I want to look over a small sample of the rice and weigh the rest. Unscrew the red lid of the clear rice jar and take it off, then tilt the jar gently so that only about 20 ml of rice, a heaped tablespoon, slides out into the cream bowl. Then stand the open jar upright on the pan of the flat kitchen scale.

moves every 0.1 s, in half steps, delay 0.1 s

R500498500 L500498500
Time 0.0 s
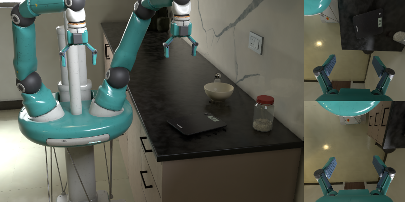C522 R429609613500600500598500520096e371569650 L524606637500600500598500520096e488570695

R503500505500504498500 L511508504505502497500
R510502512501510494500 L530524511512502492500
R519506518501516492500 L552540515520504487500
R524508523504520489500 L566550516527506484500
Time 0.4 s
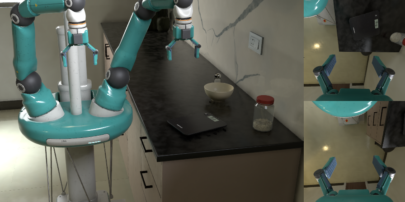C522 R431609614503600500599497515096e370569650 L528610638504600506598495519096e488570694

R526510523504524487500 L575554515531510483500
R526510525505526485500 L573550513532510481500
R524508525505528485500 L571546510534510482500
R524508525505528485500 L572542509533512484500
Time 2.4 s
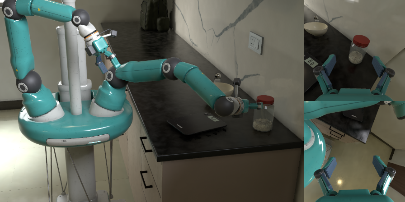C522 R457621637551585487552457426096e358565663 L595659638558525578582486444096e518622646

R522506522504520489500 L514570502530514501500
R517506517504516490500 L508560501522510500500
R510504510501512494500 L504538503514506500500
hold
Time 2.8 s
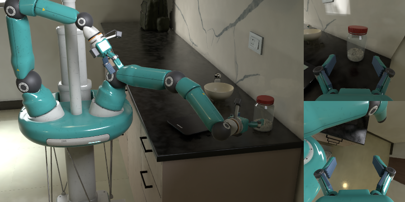C522 R461623641555581481538455419096e359564665 L598674638564510576576499435096e520635644

L500500502
hold
hold
hold
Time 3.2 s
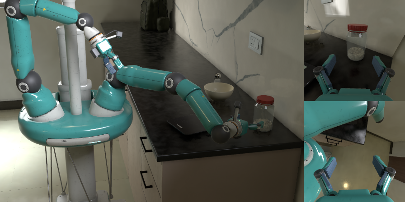C522 R462623641555581480537455419096e360564665 L598675638565509576576500435096e520637644

hold
R500496502 L500494502
L500494502
R500496502
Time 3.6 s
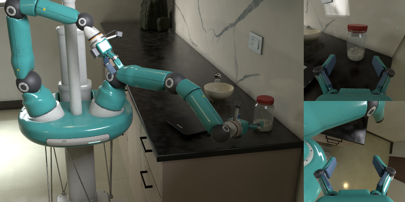C522 R462623641555581480537455419096e360564665 L598674638565509576576500435096e520636644

hold
hold
L520500516
L543504534
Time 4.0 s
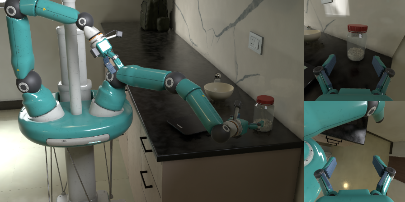C522 R462623642555581480537455419096e360564665 L599674639565509576576500435096e520636644

L560508553
L564508562
L557506559
L544504550
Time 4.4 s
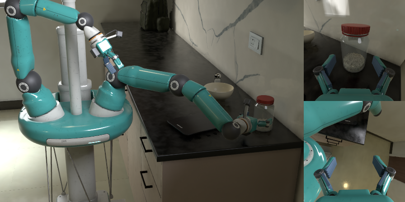C522 R462623642555581480537455419096e360564665 L611676650564509576576500435096e525640649

L535502541
L529502533
L517500519
hold
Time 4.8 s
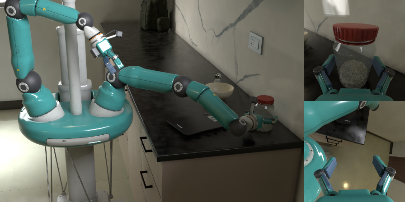C522 R462623642555581480537455419096e360564665 L618677658565509576576500435096e528643654

hold
L498498500500502500479
hold
L500498502
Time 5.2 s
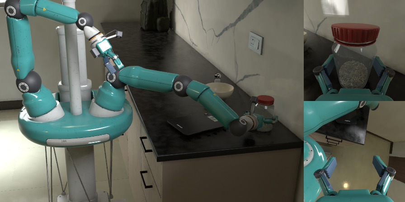C522 R462623642555581480537455419096e360564665 L619677658565509575575500434096e529643655

hold
hold
hold
hold
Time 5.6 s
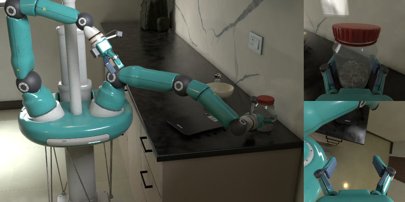C522 R462623642555581480537455419096e360564665 L619677659565509575575500434082e529642655

L500498500500500500491
hold
hold
hold
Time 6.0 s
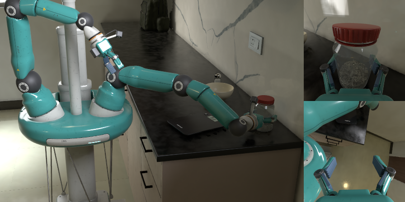C522 R462623642555581480537455419096e360564665 L619677658565509575575500434081e529643655

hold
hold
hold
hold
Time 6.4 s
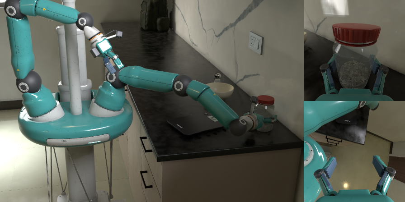C522 R462623642555581480537455419096e360564665 L619677658565509575575500434081e529643655

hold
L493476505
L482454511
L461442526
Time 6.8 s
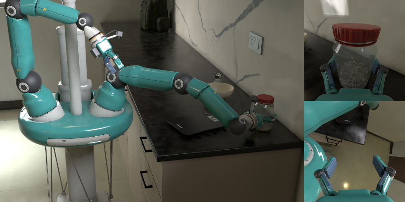C522 R462623641555581480537455419096e360564665 L618675659566509575575500434081e529640655

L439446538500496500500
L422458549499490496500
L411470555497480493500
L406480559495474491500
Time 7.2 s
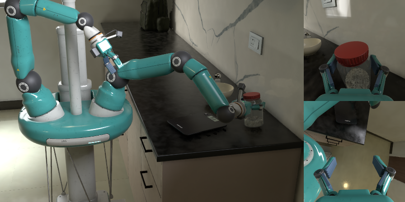C522 R462623642555581480537455419096e360564665 L604665667563508577578498437084e526619661

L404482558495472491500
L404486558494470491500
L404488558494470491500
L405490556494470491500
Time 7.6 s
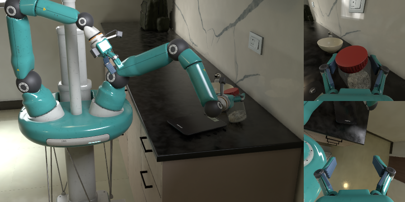C522 R462623642555581480537455419096e360564665 L584662679548507588588490453083e523607666

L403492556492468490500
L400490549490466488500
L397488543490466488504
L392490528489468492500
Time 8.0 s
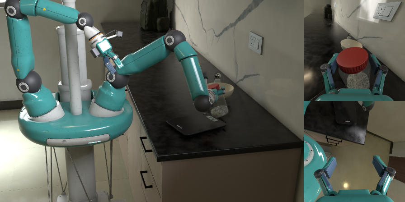C522 R462623642555581480537455419096e360564665 L563660691528510595594479474080e519599671

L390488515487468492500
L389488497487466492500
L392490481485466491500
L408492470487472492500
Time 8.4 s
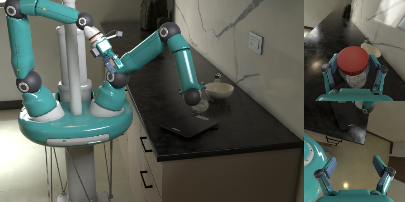C522 R462623642555581480537455419096e360564665 L539658693507517598596472498079e514591673

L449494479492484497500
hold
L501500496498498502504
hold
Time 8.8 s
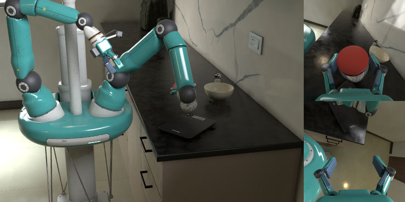C522 R462623642555581480537455419096e360564665 L530657690498521598595469509079e511588673

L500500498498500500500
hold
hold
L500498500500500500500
